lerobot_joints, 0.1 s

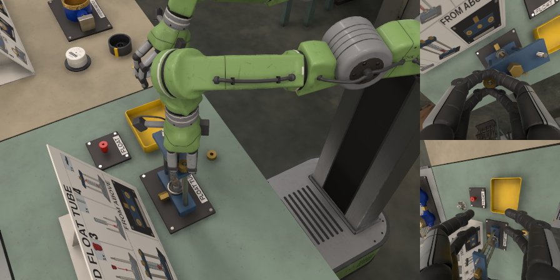R joints 0 -30 77 63 147 106 -34, 545 -199 201, 39 1 -92, -92 0 -39, 54, tips 18 -35 147, 18 35 147, -18 35 147, -18 -35 147. L joints -16 19 61 18 138 122 -148, 595 52 199, 0 1 -100, -52 -85 0, 0, tips 19 4 146, 18 -3 146, -18 -4 146, -18 3 145. Torso joints 847. Base. Camera 819 531 962, -31 -53 -79, -88 48 2
{"right_j1.pos": 0.5, "right_j2.pos": -29.8, "right_j3.pos": 77.4, "right_j4.pos": 62.6, "right_j5.pos": 147.2, "right_j6.pos": 105.6, "right_j7.pos": -34.1, "right_grip.pos": 43, "right_thumb_x.pos": 18.3, "right_thumb_y.pos": -35.0, "right_thumb_z.pos": 146.5, "right_index_x.pos": 18.4, "right_index_y.pos": 34.7, "right_index_z.pos": 146.5, "right_middle_x.pos": -18.4, "right_middle_y.pos": 34.7, "right_middle_z.pos": 146.8, "right_ring_x.pos": -18.4, "right_ring_y.pos": -34.7, "right_ring_z.pos": 146.5, "left_j1.pos": -16.0, "left_j2.pos": 19.0, "left_j3.pos": 61.5, "left_j4.pos": 18.1, "left_j5.pos": 137.5, "left_j6.pos": 122.2, "left_j7.pos": -147.7, "left_grip.pos": 0, "left_thumb_x.pos": 19.1, "left_thumb_y.pos": 4.0, "left_thumb_z.pos": 145.9, "left_index_x.pos": 18.4, "left_index_y.pos": -3.0, "left_index_z.pos": 145.9, "left_middle_x.pos": -18.4, "left_middle_y.pos": -4.2, "left_middle_z.pos": 146.5, "left_ring_x.pos": -18.4, "left_ring_y.pos": 2.6, "left_ring_z.pos": 145.3, "t1.pos": 847.5, "forward.pos": 0.0, "left.pos": 0.0, "turn_left.pos": 0.0}

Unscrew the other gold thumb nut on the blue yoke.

{"right_j1.pos": 0.5, "right_j2.pos": -29.7, "right_j3.pos": 77.4, "right_j4.pos": 62.6, "right_j5.pos": 147.2, "right_j6.pos": 105.6, "right_j7.pos": -34.1, "right_grip.pos": 43, "right_thumb_x.pos": 18.3, "right_thumb_y.pos": -34.5, "right_thumb_z.pos": 146.5, "right_index_x.pos": 18.4, "right_index_y.pos": 35.4, "right_index_z.pos": 146.5, "right_middle_x.pos": -18.4, "right_middle_y.pos": 35.5, "right_middle_z.pos": 146.7, "right_ring_x.pos": -18.4, "right_ring_y.pos": -34.3, "right_ring_z.pos": 146.4, "left_j1.pos": -16.0, "left_j2.pos": 19.5, "left_j3.pos": 58.0, "left_j4.pos": 22.6, "left_j5.pos": 136.0, "left_j6.pos": 125.0, "left_j7.pos": -121.3, "left_grip.pos": 0, "left_thumb_x.pos": 18.1, "left_thumb_y.pos": -5.2, "left_thumb_z.pos": 141.2, "left_index_x.pos": 18.4, "left_index_y.pos": 12.1, "left_index_z.pos": 138.2, "left_middle_x.pos": -18.4, "left_middle_y.pos": 11.8, "left_middle_z.pos": 138.0, "left_ring_x.pos": -18.4, "left_ring_y.pos": -11.4, "left_ring_z.pos": 138.4, "t1.pos": 847.5, "forward.pos": 0.0, "left.pos": 0.0, "turn_left.pos": 0.0}
